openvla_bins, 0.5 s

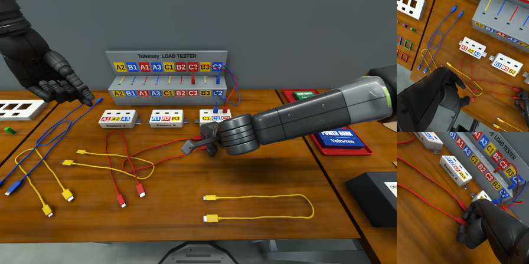R 31 54 504, -1 63 78, -32 -74 60, 6, tips 17 33 106, 18 63 107, 7 43 74, -10 40 66, -21 39 59. L -251 -76 331, 64 68 35, 64 -22 -73, 10, tips 15 -28 124, 15 -65 125, 6 -43 74, -10 -40 66, -21 -39 60. Base. Head 0 36. Camera 419, 0 -64 -77

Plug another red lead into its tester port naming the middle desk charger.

128 128 128 128 128 128 3 128 128 127 128 126 127 128 128 128 128 128 128 128 128 128 128 128 128 128 128 128 28 128 128 128 128 128 128 128 128 128 128 128 128 128 128 128 128 128 128 128 128
